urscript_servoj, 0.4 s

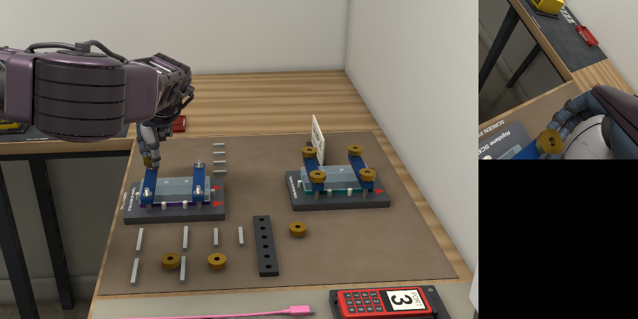R joints 93 56 -109 115 109 -44 -42, 409 -109 69, 0 -1 -100, 3 100 -1, 20, tips 12 22 104, 20 55 105, 5 53 105, -8 35 47, -18 35 43. Torso joints 613. Base. Camera 191 -968 537, 36 80 -48, 91 -42 -2
servoj([1.6254, 0.9755, -1.9111, 2.0000, 1.8983, -0.7641, -0.7388])
rq_move(193)
set_thumb([0.012, 0.022, 0.104])
set_index([0.020, 0.055, 0.105])
set_middle([0.005, 0.053, 0.105])
set_ring([-0.008, 0.035, 0.047])
set_little([-0.018, 0.035, 0.043])
set_torso([0.613])
set_base([0.000, 0.000, 0.0000])

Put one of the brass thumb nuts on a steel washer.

servoj([1.5814, 1.0496, -1.9013, 2.2811, 0.9854, -0.7743, 0.6363])
rq_move(239)
set_thumb([0.013, 0.033, 0.101])
set_index([0.019, 0.049, 0.104])
set_middle([0.005, 0.050, 0.103])
set_torso([0.614])
